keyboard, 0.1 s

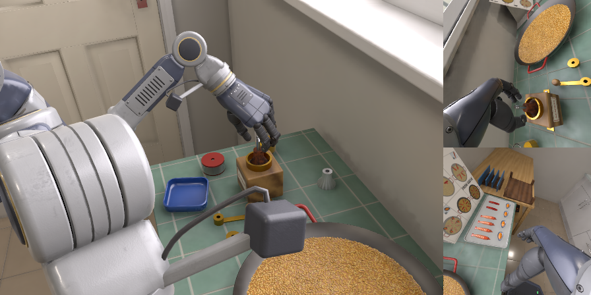R -25 354 94, 25 95 19, 1 19 -98, 96, tips 15 -12 123, 21 106 124, 4 106 125, -13 107 122, -28 104 102. L 34 491 699, 21 94 25, -75 -1 66, 35, tips 15 -22 124, 24 -72 125, 6 -72 125, -10 -40 67, -21 -39 60. Base. Camera 633, -5 58 81, 100 8 0

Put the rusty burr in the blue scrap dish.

L> f8 x6 thumb 0 -3 0 index 0 -1 0 middle 0 -1 0 ring 0 0 -1 little 0 0 -1
